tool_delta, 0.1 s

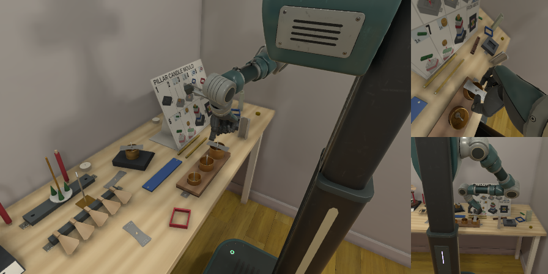R 61 442 666, -10 99 -14, 42 17 89, 15, tips 18 26 107, 18 68 107, 7 43 74, -10 41 66, -21 39 59. Base. Camera 530, 3 55 84, 100 -5 0

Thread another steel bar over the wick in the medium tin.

R523474496499499483504t499497500i499503500m500500500l500500500 B500500500
